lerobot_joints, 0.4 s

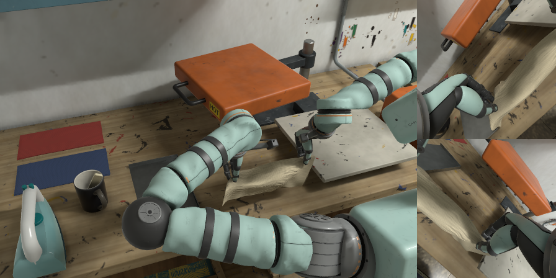R joints 131 33 -91 110 -116 90 -102, 412 64 141, -18 0 -98, 98 0 -18, 1, tips 13 28 105, 18 42 105, 3 42 106. L joints 69 95 -37 136 116 -99 92, 412 270 141, -18 0 -98, -98 0 18, 1, tips 13 -26 105, 18 -41 105, 3 -40 106. Torso joints 184. Camera -271 556 832, 75 -24 -61, -32 -95 -1
{"right_j1.pos": 131.5, "right_j2.pos": 33.1, "right_j3.pos": -90.9, "right_j4.pos": 109.7, "right_j5.pos": -116.2, "right_j6.pos": 90.3, "right_j7.pos": -102.1, "right_grip.pos": 1, "right_thumb_x.pos": 13.4, "right_thumb_y.pos": 28.4, "right_thumb_z.pos": 104.9, "right_index_x.pos": 17.9, "right_index_y.pos": 42.0, "right_index_z.pos": 105.4, "right_middle_x.pos": 3.5, "right_middle_y.pos": 42.4, "right_middle_z.pos": 105.6, "left_j1.pos": 69.2, "left_j2.pos": 95.4, "left_j3.pos": -37.5, "left_j4.pos": 135.6, "left_j5.pos": 116.3, "left_j6.pos": -98.7, "left_j7.pos": 92.5, "left_grip.pos": 2, "left_thumb_x.pos": 13.4, "left_thumb_y.pos": -26.4, "left_thumb_z.pos": 104.8, "left_index_x.pos": 18.4, "left_index_y.pos": -40.6, "left_index_z.pos": 104.8, "left_middle_x.pos": 3.2, "left_middle_y.pos": -40.4, "left_middle_z.pos": 105.9, "t1.pos": 183.7}

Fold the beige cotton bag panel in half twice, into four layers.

{"right_j1.pos": 129.6, "right_j2.pos": 32.0, "right_j3.pos": -89.8, "right_j4.pos": 106.3, "right_j5.pos": -112.1, "right_j6.pos": 90.2, "right_j7.pos": -105.7, "right_grip.pos": 0, "right_thumb_x.pos": 13.2, "right_thumb_y.pos": 31.2, "right_thumb_z.pos": 104.1, "right_index_x.pos": 17.7, "right_index_y.pos": 40.3, "right_index_z.pos": 104.9, "right_middle_x.pos": 3.5, "right_middle_y.pos": 41.6, "right_middle_z.pos": 105.2, "left_j1.pos": 69.6, "left_j2.pos": 94.8, "left_j3.pos": -39.0, "left_j4.pos": 132.7, "left_j5.pos": 121.0, "left_j6.pos": -101.0, "left_j7.pos": 90.6, "left_grip.pos": 0, "left_thumb_x.pos": 12.4, "left_thumb_y.pos": -29.2, "left_thumb_z.pos": 104.4, "left_index_x.pos": 17.8, "left_index_y.pos": -39.3, "left_index_z.pos": 104.9, "left_middle_x.pos": 3.6, "left_middle_y.pos": -39.3, "left_middle_z.pos": 104.5, "t1.pos": 183.6}
